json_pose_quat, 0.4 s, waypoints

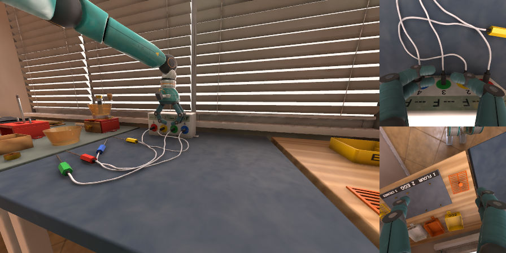R 445 -222 259, 0 0 -100, 0 100 0, 126, tips 0 -75 146, 12 74 147, -12 74 147. L 540 433 68, -1 -1 -100, -27 96 0, 26, tips 0 22 130, 12 -21 131, -12 -21 130. Base. Head 37 12. Camera 172 56 171, 79 58 -21, 60 -80 0
{"right": {"position": [0.445, -0.222, 0.259], "rotation": [0.000, -0.001, -1.000, 0.000], "gripper": 0.126, "thumb": [0.000, -0.075, 0.146], "index": [0.012, 0.074, 0.147], "middle": [-0.012, 0.074, 0.147]}, "left": {"position": [0.540, 0.433, 0.068], "rotation": [0.004, 0.135, -0.991, 0.003], "gripper": 0.026, "thumb": [0.000, 0.022, 0.130], "index": [0.012, -0.021, 0.131], "middle": [-0.012, -0.021, 0.130]}, "base": [0.000, 0.000, 0.000], "head": [0.638, 0.207]}

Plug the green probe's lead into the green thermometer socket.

{"right": {"position": [0.444, -0.222, 0.259]}, "left": {"position": [0.479, 0.411, 0.113], "rotation": [0.005, 0.135, -0.991, 0.003], "gripper": 0.045, "thumb": [0.000, 0.032, 0.130], "index": [0.012, -0.030, 0.131], "middle": [-0.012, -0.031, 0.130]}}
